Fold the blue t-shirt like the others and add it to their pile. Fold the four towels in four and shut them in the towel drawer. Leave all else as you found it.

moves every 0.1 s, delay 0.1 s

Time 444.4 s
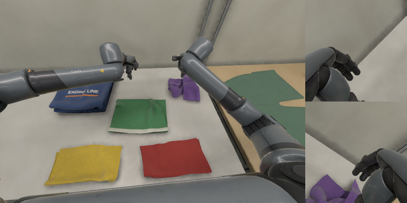C553 R542601385501599510502490599058t517509623i527584624m506584625r484584621e593590290 L475601377502599513480513403052t517488624i527419625m506419624r484419621e398550290 E495552

R507501509499496501500 L532501487499505500500
R508501509499496500500 L532501487498505500500
R507501510500495500500 L533500487498505500500e516499512
R507501510500495500500 L533501488499505500500e516499511
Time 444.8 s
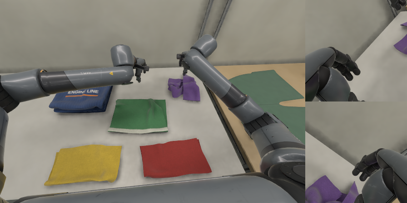C553 R545601388500600508495492600058t517509623i527584624m506584625r484584621e594589291 L489601371503599511474511404052t517488624i527419625m506419624r484419621e403551295 E495552

R508502509499496500500 L532502489499505500500e517501511
R508502509499496500500 L531501489499505500500e518501511
R508502510500496500500 L531501489499505500500e519501511
R508501510500496501500 L532502490499504500500
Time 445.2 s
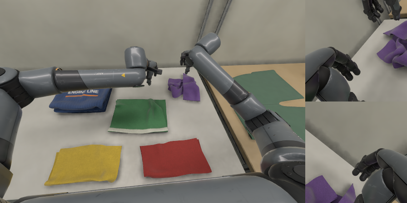C553 R548602393499600507488493599058t517509623i527584624m506584625r484584621e594587292 L503602366503600509466510406052t517488624i527419625m506419624r484419621e411551299 E495552

R508502510499496500500 L532503490499504500500
R509503511499496500500 L532504490499504501500
R509504511499497500500 L531507491499503501500
R509503511499497500500 L532509491499503500500
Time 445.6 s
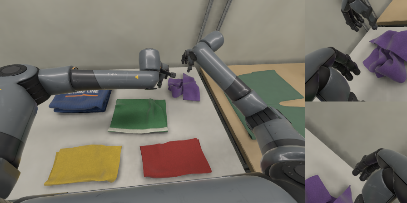C553 R552603397499600506482494598058t517509623i527584624m506584625r484584621e594585294 L517603362503600507461508408052t517488624i527419625m506419624r484419621e421553304 E495552

R509504510500497500500 L532510492499503500500e524502507
R510505510500497499500 L532511492499504501500
R511505511499497499500 L531512492499504501500
R509505510499497500500 L529512493499503500500
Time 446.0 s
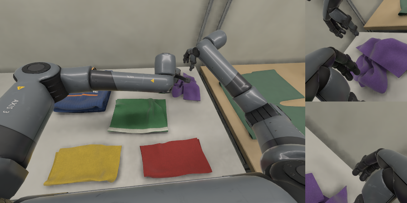C553 R556604402499600504477496597058t517509623i527584624m506584625r484584621e593582296 L531607358502600505456505410052t517488624i527419625m506419624r484419621e433554306 E495552

R508505509500497500500 L526511494499502500500
R506504507500498500500 L519509496499502500500
R504503505 L514506497
R502501502500499500500 L507503498
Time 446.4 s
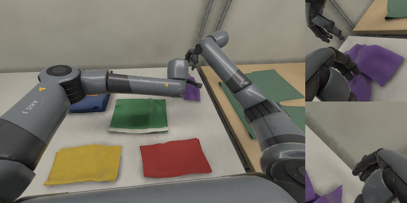C553 R559606406498600503474496596058t517509623i527584624m506584625r484584621e591581298 L541612356502600503453503412052t517488624i527419625m506419624r484419621e441557307 E495552

hold
R500499500
hold
hold
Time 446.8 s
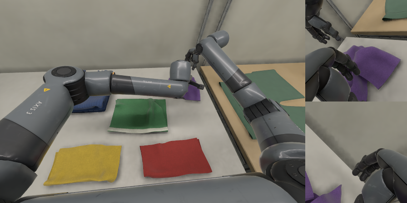C553 R560607406499600503473496596058t517509623i527584624m506584625r484584621e592581298 L543612355502600503453504412052t517488624i527419625m506419624r484419621e441557307 E495552

R500501501500499500500 L501500501
R499501502500497500500 L502501501500501500500
R498502504500494500500 L504503502501502500500
R499504505500492499500 L504504503
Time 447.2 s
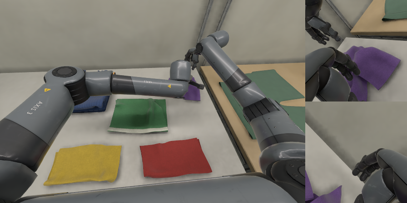C553 R559607407498600503469496595058t517509623i527584624m506584625r484584621e591580299 L544613356502600504452504413052t517488624i527419625m506419624r484419621e442557307 E495552

R499506505500491499500 L504505503501501500500
R499506505500491500500 L505506503501502499500
R499507505500491500500 L506507503501502499500
R498508505500490500500 L505508503501502500500
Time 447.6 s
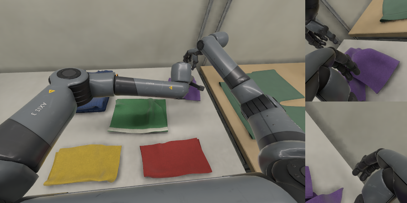C553 R559610410499600503456497590058t517509623i527584624m506584625r484584621e589579301 L546616358503600505450505414052t517488624i527419625m506419624r484419621e444559307 E495552

R498509504500490500500 L505508502e504501499
R499510503500490500500 L504508503501502499500e504500500
R499510503500490500500 L505508503e504503499
R498511503500490500500 L505510503501502500500
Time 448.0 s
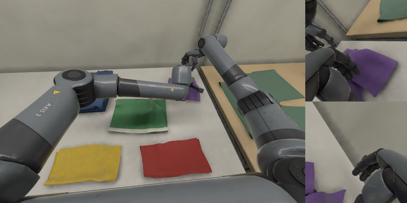C553 R558614411498600502442497582058t517509623i527584624m506584625r484584621e585577304 L548620359504600506447507415052t517488624i527419625m506419624r484419621e447560307 E495552

R498511503500491499500 L505510502501502500500
R499512502500492499500 L504510503501502499500
R498512501500493500500 L504510502501502499500
R499512501500495500500 L503510502501502499500
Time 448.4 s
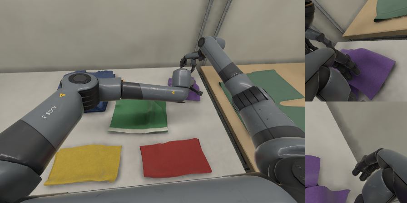C553 R558620412498600502432497574058t517509623i527584624m506584625r484584621e581575307 L550624360504600507445508417052t517488624i527419625m506419624r484419621e449563306 E495552

R499510501500496500500 L503508501
R499507500500497500500 L502506501
R500503500 L501503500500501500500
L500501500
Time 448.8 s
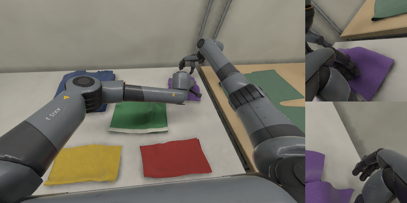C553 R557623413498600502429497571058t517509623i527584624m506584625r484584621e578574308 L551627360505600507443509418052t517488624i527419625m506419624r484419621e450565306 E495552

hold
hold
R500502500 L500500500
R500504500 L500501500
R500507501499499500500 L500503500
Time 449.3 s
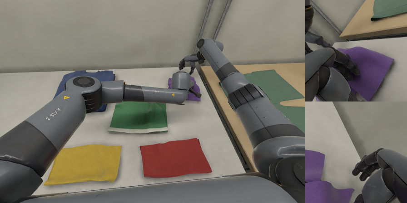C553 R557623413498600502429497571058t517509623i527584624m506584625r484584621e578575308 L551627361505600507443509418052t517488624i527419625m506419624r484419621e450565306 E495552

R500508501 L500504499
R500509501 L500504500
R501511501 L499504500
R501510501 L500504499
